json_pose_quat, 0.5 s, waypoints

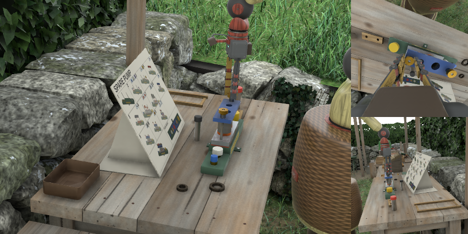R 400 -141 173, 0 0 -100, -3 100 0, 28. Base. Camera 751 1636 804, -9 -92 -38, -100 8 5
{"arm": {"position": [0.400, -0.141, 0.173], "rotation": [0.002, -0.013, 1.000, -0.002], "gripper": 0.028}, "base": [0.000, 0.000, 0.000]}

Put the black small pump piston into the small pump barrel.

{"arm": {"position": [0.399, -0.142, 0.173], "rotation": [0.001, -0.009, 1.000, -0.002], "gripper": 0.039}}
